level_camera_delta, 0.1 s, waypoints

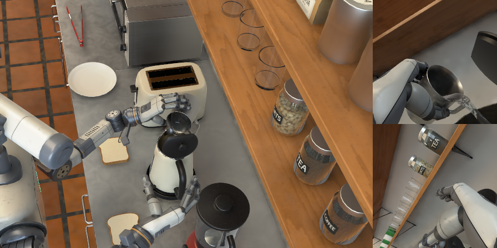R 53 1024 668, 0 -17 98, 100 -3 -1, 96, tips 15 -12 123, 21 106 124, 4 106 125, -13 107 122, -28 104 102. L 100 1290 1097, 95 31 4, -30 95 -10, 74, tips 16 -3 124, 20 -91 125, 3 -92 125, -13 -92 121, -27 -87 109. Camera 1569, 7 77 63, 100 -9 0

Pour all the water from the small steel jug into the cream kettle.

R500500500 L498498496511500496486t501460494i500521499m501512499r501506500l500500500
